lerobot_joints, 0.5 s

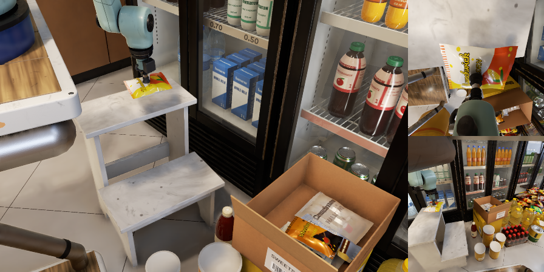R joints -60 87 -3 73 9 12 -53, 635 411 614, 9 11 -99, 96 24 11, 0. Camera 333 -554 1145, 37 71 -60, 89 -46 1
{"j1.pos": -60.4, "j2.pos": 87.2, "j3.pos": -3.3, "j4.pos": 72.7, "j5.pos": 9.4, "j6.pos": 12.3, "j7.pos": -53.0, "grip.pos": 0}

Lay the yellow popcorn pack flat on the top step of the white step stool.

{"j1.pos": -63.8, "j2.pos": 99.0, "j3.pos": -1.5, "j4.pos": 48.2, "j5.pos": 2.2, "j6.pos": 30.7, "j7.pos": -47.8, "grip.pos": 0}
